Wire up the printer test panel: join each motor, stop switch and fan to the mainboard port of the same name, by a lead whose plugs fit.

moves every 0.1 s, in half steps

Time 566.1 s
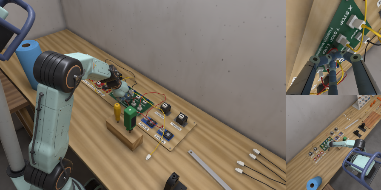C544 R486696446532590530561456566003t500497644i513505644m488505645e444588361

hold
hold
R502512499500500500500
R499512498506500493500
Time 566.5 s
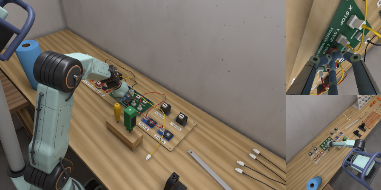C544 R486696446532590531561456566003t500498644i513506644m488505645e444588361

R499512498508500490500
R503508501496500502500
R507506506484500514500
R503510503495500504500m526493483
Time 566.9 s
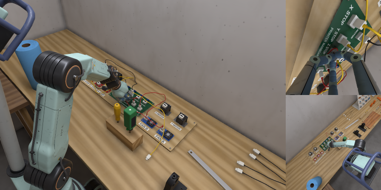C544 R486696446532590529561457566003t500498644i513506644m488505645e444588361

R498512496512500488500t500503499
R496512495512500488500i474493484
hold
R501508502500500500500
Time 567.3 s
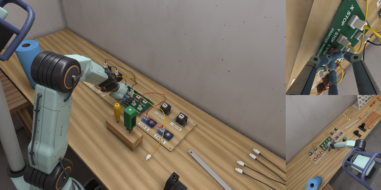C544 R485697446537586535558449563003t500498644i513506644m488505645e443587360

hold
R503508503499500503500i475493484
R506506504489500510500m527493483
R507506506482500517500
